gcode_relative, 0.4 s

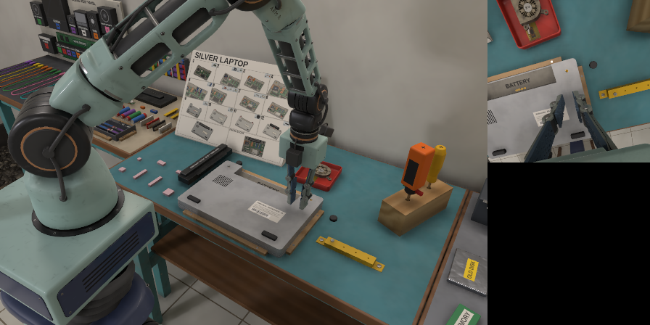R 458 -235 71, 0 1 -100, -11 -99 -1, 23. Base. Camera -277 -503 709, 72 41 -56, 49 -87 -2

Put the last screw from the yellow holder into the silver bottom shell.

G91 G1 X-29.5 Y-82.4 Z-2.4
